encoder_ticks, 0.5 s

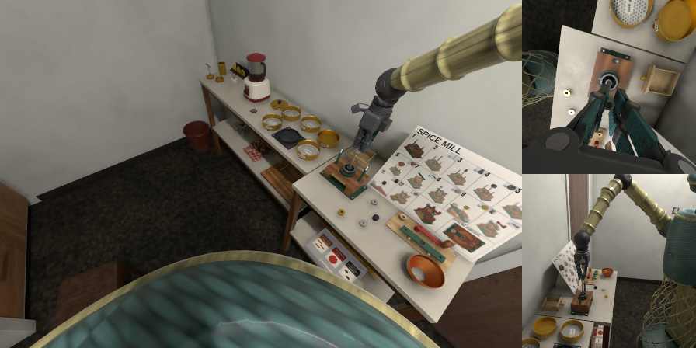R joints 132 6 25 93 -31 -48 -26, 797 -61 225, 0 0 -100, 88 -48 0, 12. Torso joints 736. Camera 120 33 730, 58 28 -77, 44 -90 0
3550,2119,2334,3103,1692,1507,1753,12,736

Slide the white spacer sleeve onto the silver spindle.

3544,2117,2332,3103,1691,1515,1754,1,736
